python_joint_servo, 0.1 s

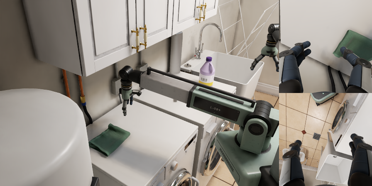R joints 2 112 143 0 -112 -70, 573 -183 286, 0 0 -100, 37 93 0, 126, tips 0 -75 146, 12 74 147, -12 74 147. L joints 52 95 237 7 -89 -72, 492 686 136, 15 0 -99, -93 35 -14, 79, tips 0 49 145, 12 -47 147, -12 -48 147. Torso joints 663. Camera -710 767 931, 86 -11 -50, -13 -99 -1
right.servo_j([0.029, 1.949, 0.143, 0.004, -1.948, -1.219])
right.gripper.move(0.126)
right.move_thumb(0.000, -0.075, 0.146)
right.move_index(0.012, 0.074, 0.147)
right.move_middle(-0.012, 0.074, 0.147)
left.servo_j([0.904, 1.656, 0.237, 0.116, -1.559, -1.253])
left.gripper.move(0.079)
left.move_thumb(0.000, 0.049, 0.145)
left.move_index(0.012, -0.047, 0.147)
left.move_middle(-0.012, -0.048, 0.147)
torso.move(0.663)

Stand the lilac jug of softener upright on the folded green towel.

left.servo_j([0.837, 1.684, 0.209, 0.237, -1.603, -0.942])
left.gripper.move(0.080)
left.move_index(0.012, -0.048, 0.147)
